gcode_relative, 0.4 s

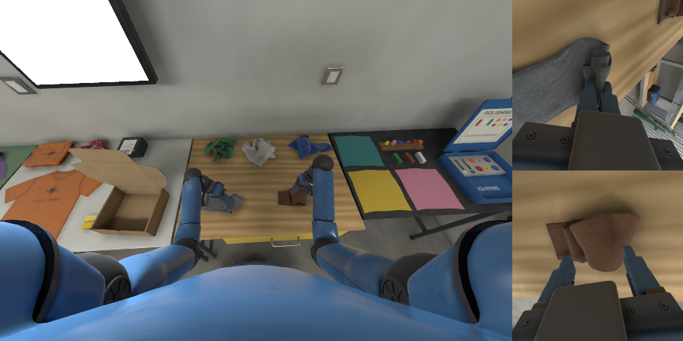R 495 -224 881, -1 17 -98, 6 -98 -17, 68. L 450 129 850, -20 -65 -73, -35 -65 68, 10. Base. Head 0 56. Camera 101 0 1642, 56 0 -83, 0 -100 0

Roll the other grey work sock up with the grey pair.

T2 G91 G1 X4.4 Y10.4 Z-14.3 A-10.1 B5.3 C5.1 S5.5
